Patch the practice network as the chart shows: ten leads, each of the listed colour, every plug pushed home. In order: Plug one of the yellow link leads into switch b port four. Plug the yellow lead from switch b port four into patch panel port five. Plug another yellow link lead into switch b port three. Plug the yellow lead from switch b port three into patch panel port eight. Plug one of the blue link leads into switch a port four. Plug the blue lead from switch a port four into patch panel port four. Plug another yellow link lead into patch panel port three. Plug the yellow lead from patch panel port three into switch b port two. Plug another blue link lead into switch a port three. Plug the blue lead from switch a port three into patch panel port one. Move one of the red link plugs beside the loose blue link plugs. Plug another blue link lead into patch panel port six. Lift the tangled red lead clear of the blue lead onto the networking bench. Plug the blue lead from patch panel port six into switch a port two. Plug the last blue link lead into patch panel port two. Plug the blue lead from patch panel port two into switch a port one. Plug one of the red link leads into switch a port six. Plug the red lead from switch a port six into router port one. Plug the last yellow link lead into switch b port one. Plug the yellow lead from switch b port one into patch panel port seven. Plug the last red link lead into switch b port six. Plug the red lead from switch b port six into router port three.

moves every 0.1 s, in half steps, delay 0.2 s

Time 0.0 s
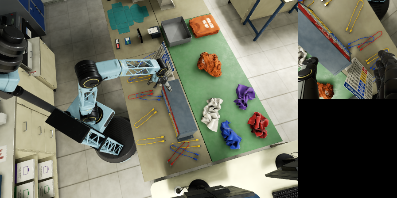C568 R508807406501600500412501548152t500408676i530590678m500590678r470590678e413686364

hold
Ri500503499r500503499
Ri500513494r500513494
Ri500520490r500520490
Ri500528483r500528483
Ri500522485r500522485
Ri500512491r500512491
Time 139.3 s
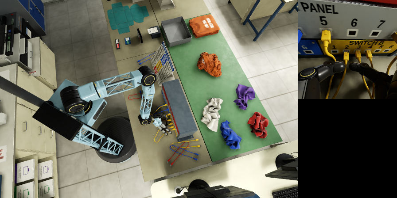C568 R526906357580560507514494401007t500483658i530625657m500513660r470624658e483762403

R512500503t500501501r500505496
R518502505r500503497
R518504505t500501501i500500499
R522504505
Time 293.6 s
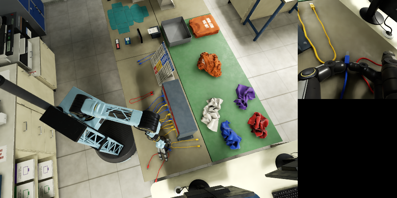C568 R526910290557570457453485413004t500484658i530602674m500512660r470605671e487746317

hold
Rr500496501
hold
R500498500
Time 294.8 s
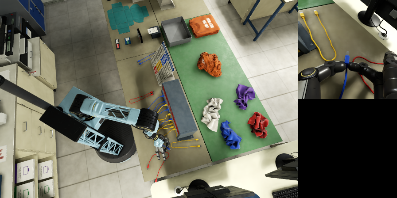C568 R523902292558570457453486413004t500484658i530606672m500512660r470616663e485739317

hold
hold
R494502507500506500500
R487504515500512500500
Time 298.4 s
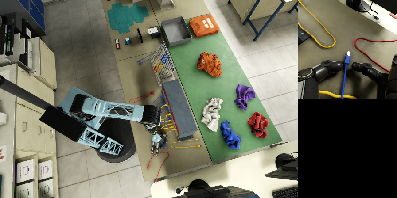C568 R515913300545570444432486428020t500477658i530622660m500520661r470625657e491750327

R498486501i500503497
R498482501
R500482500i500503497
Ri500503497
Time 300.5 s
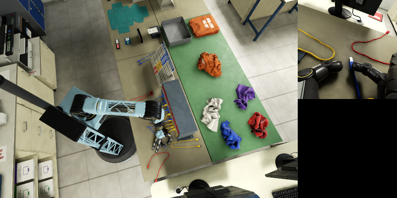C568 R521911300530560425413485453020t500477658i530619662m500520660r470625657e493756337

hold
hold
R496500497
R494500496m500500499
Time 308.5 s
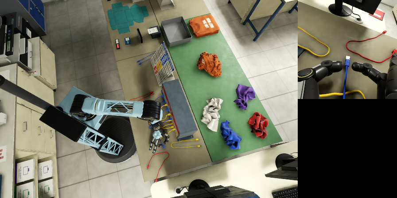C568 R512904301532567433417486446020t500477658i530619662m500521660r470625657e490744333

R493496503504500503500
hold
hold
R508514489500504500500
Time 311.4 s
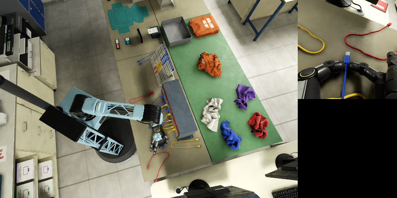C568 R513914298527570434415485450006t500482658i530607671m500512660r470613666e491751329

R497476508t500515490m500477484r500492505
R492456515t500518489m500474483r500492505
R486444522t500516490i500499500m500476485r500492504
R486450522t500513492i500498501m500481489r500491504
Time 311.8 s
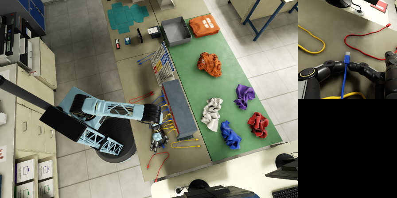C568 R513912299527570434415485449006t500482658i530605672m500512660r470607670e491749329

R493474512t500510494i500496502m500486492r500491504
Rt500511493i500496502m500484490
Rt500509495i500496502m500488493r500496502
Ri500497501
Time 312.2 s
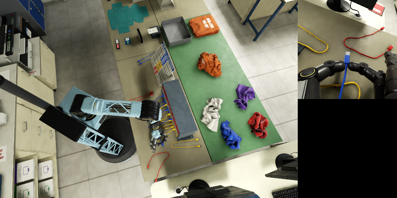C568 R511903302528570434415486449006t500483658i530602673m500512660r470596675e489740331

Ri500502498r500501500
Ri500514491r500512494
Ri500515491r500516492
Ri500515490r500516491
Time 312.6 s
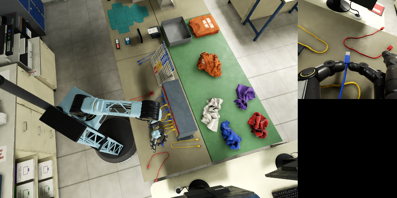C568 R511903302527570434415486449006t500483658i530600674m500512660r470595676e489741331

Ri500514489r500515490
Ri500513490r500515489
hold
Rr500508494
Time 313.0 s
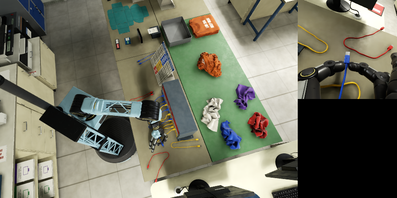C568 R511903302527570434415486449006t500483658i530617663m500512660r470612666e489741331

Rr500505496
hold
hold
R498470510500496500500
R496442524500492500500e485442509
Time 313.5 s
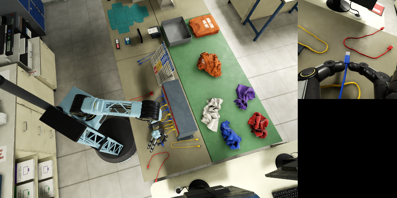C568 R511903302527570434415486449006t500483658i530626655m500512660r470626656e489741331

R494420549501482497500e478426519
R490420569501474497500e478426533
R491422584501470497500e478428542
R489428589500468496500e478434543
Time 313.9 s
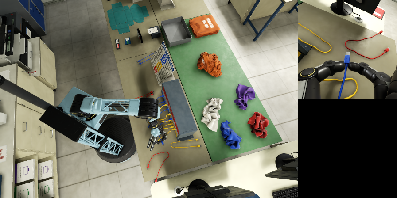C568 R510893307532570436418486444006t500483658i530626655m500512660r470626656e487731333

R487438595500464496500e480448542
R488450601500462496500
R488466605503462496500
R488480610503460496500
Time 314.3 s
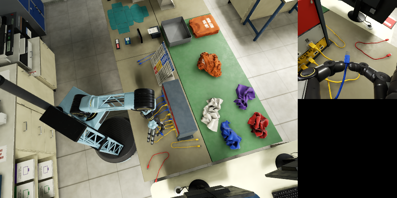C568 R508877328550569447435489424006t500483658i530626655m500512660r470626656e481716344

R487486608503458496500
R487490608503458496500
R488490610505460496500e502504537
R488492610505460496500e503506534
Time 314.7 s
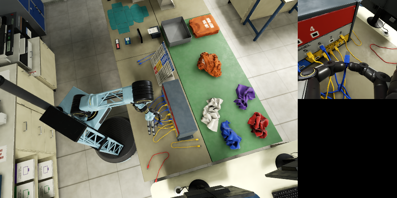C568 R506873347562569462456491411006t500483658i530626655m500512660r470626656e481714352

R487496608505460497500
R487504608505458497500
R488520605505460497500
R487536603505460497500
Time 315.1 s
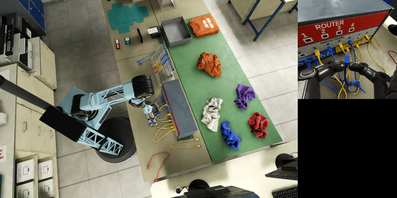C568 R503871370572568483482494402006t500483658i530626655m500512660r470626656e481715360

R490552600505462497500
R490562595504464498500
R497576583504470500500
R507588567504476500500
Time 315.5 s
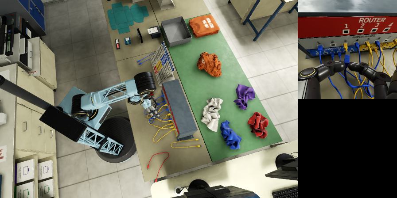C568 R501877392574567505510496401006t500483658i530626655m500512660r470626656e484723369

R518598542503486501500
R526598523
R525572526
R521542534
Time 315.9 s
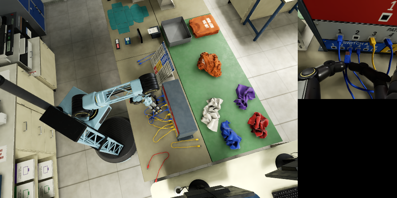C568 R503897407573566518526498404006t500483658i530626655m500512661r470626656e490746377

R513518527
R505508511
R503502501
R503500501503498501500
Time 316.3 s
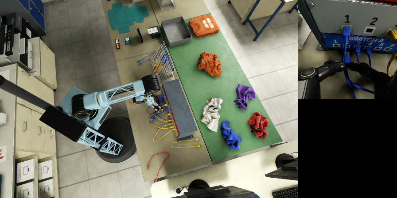C568 R506905412573566518526498404006t500483658i530629653m500513661r470626656e490751380

hold
hold
R513502505498504501500
R523502511498508501500
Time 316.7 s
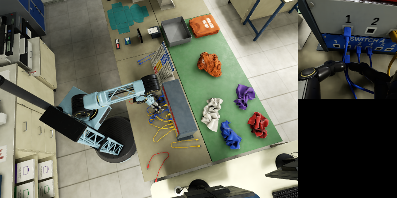C568 R506904413573566519526498404006t500483658i530630652m500513661r470626656e490751380

R520502510498506501500
R511500504
hold
hold
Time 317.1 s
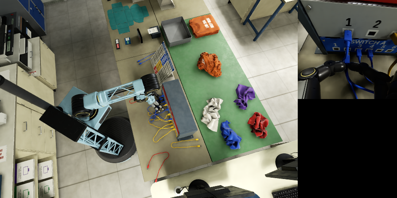C568 R509905414574566514522497402006t500483658i530630652m500513661r470626656e490750382

R507500501497498504500
R510500502
R512500503497496504500
R512502501
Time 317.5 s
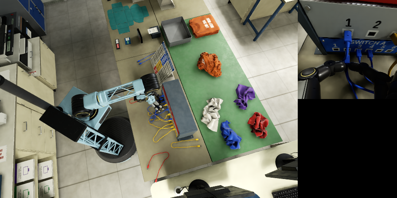C568 R509905414573567514521497402006t500483658i530630652m500513661r470626656e490750382

R512500501498496501500
R512500501
hold
hold
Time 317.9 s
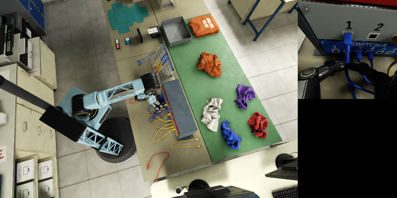C568 R511905414573568513522496403006t500483658i530628654m500513661r470626656e489749382

hold
R509500500498498496500
R512502501501498493500
R512504503500496491500
R514502502500496491500
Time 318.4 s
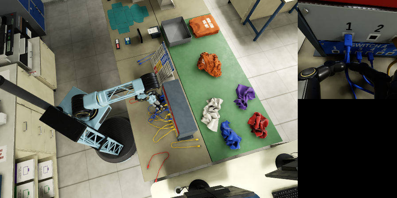C568 R511905415573567513521496402006t500483658i530628654m500513661r470626656e489749382

R517502503502496490500
R517504503503496492500
hold
R514502502499498498500
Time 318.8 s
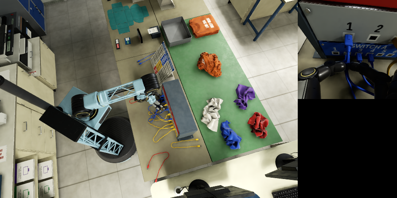C568 R512905415578561515522496402006t500484657i530628654m500513661r470626656e490755383

hold
R512500501
R512500501
R510500502t500499500i500496504m500502499r500498501
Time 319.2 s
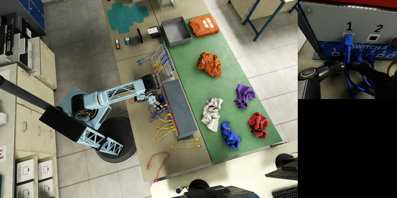C568 R513905415579559515521496402006t500484657i530628654m500513661r470626656e490756384

R503500501500498500500t500494501m500506499
R497500499500500500500t500491501i500495505m500509499
R496500497500500500500t500491501i500495505m500509499
R499500498t500492501i500495504m500504500r500503497
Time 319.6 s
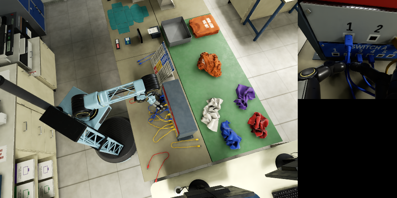C568 R513905415580558515521496402011t500482657i530627655m500517660r470621660e490756384

R497502499498502501500m500500501r500504496
R493502499496508502500i500497502m500498501r500504495
R490502498495510503500t500501501i500499500m500499500r500507494
R490502498495510503500t500506499i500498502m500496497r500504496
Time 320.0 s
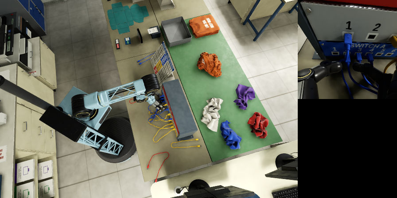C568 R512905415580559512518495402023t500475657i530623658m500522660r470619662e490757385

Rt500509498i500495504m500492496r500499501
Rt500499500i500503498m500499500r500502498
Rt500500501i500501500m500497500r500499500
Rt500496503i500505496m500504503r500503497
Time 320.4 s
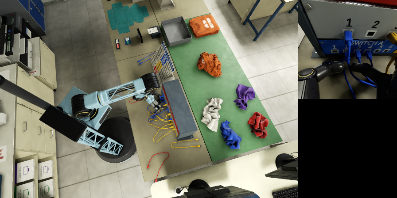C568 R510905414580560507514493401012t500481656i530620661m500516657r470622660e489757387

Rt500497503r500506494
R500502500t500496502r500507494
Rr500507493
Rm500501500r500504496
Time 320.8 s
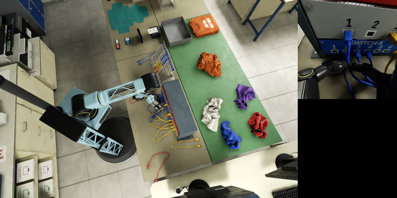C568 R510905414580560507514493401018t500478658i530625657m500520660r470622659e489757387

Rr500502498
Rt500502501m500497500r500501499
Rt500505500m500495500
Rm500495500
Rt500504500m500495500
hold
